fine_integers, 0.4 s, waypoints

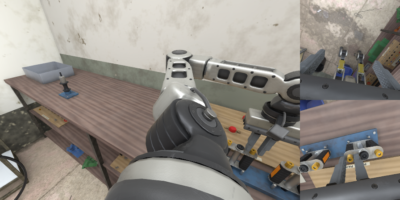R -183 -402 136, 0 0 -100, 96 -27 0, 20. L 452 109 357, 0 0 -100, 0 -100 0, 110. Base. Head -74 32. Camera 64 -87 457, 23 -82 -52, -96 -27 0
-18314,-40243,13575,-24995,-18982,-64,1956,45187,10877,35701,31409,17,13,11000,0,0,0,-12990,5499

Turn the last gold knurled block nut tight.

-18304,-40242,13577,-14468,-27845,-20,1956,45197,10882,35696,31409,18,11,11000,-1,-1,-1,-12972,5499
